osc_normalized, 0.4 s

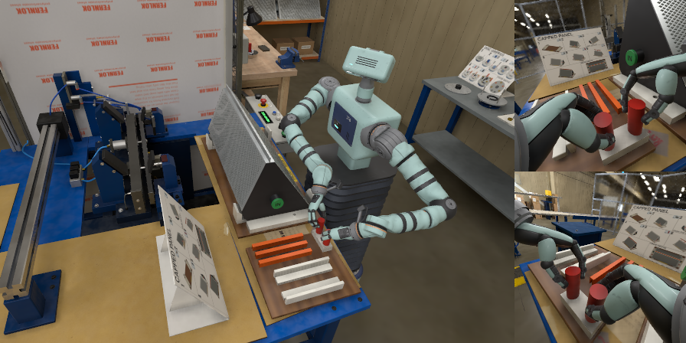R 314 332 988, -20 54 -82, 94 34 0, 23, tips 13 22 104, 18 57 105, 3 57 105. L 312 396 987, 0 -58 -82, -100 0 0, 23, tips 13 -22 104, 18 -57 105, 3 -58 105. Base. Camera 903 1128 1984, -28 -73 -62, -95 32 5

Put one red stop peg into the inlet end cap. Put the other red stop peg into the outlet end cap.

[-0.002, -0.004, 0.138, 0.000, 0.000, 0.000, 0.80, -0.001, -0.016, 0.005, 0.001, 0.011, 0.000, 0.000, 0.000, 0.000, -0.001, 0.001, 0.135, 0.000, 0.000, 0.000, 0.81, 0.000, 0.000, 0.000, 0.000, 0.000, 0.000, 0.000, 0.000, 0.000, 0.000, 0.000, 0.000]
